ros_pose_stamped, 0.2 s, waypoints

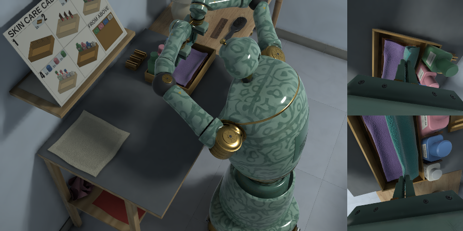R 536 -287 129, 11 0 -99, 99 0 11, 4. L 536 -109 130, 11 -1 -99, 99 0 11, 5. Base. Camera -74 1078 1481, 28 -54 -79, -88 -47 1
right_pose: {position: {x: 0.5357, y: -0.2870, z: 0.1294}, orientation: {x: 0.706, y: 0.706, z: 0.039, w: 0.036}}
right_gripper: {position: 0.0045}
left_pose: {position: {x: 0.5364, y: -0.1095, z: 0.1304}, orientation: {x: 0.707, y: 0.705, z: 0.035, w: 0.040}}
left_gripper: {position: 0.0046}
base: {forward: 0.0000, left: 0.0000, turn_left: 0.000}

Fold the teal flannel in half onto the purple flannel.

right_pose: {position: {x: 0.5254, y: -0.2875, z: 0.1200}, orientation: {x: 0.704, y: 0.706, z: 0.056, w: 0.049}}
right_gripper: {position: 0.0000}
left_pose: {position: {x: 0.5261, y: -0.1099, z: 0.1217}, orientation: {x: 0.706, y: 0.705, z: 0.052, w: 0.054}}
left_gripper: {position: 0.0000}
base: {forward: -0.0001, left: 0.0000, turn_left: 0.000}
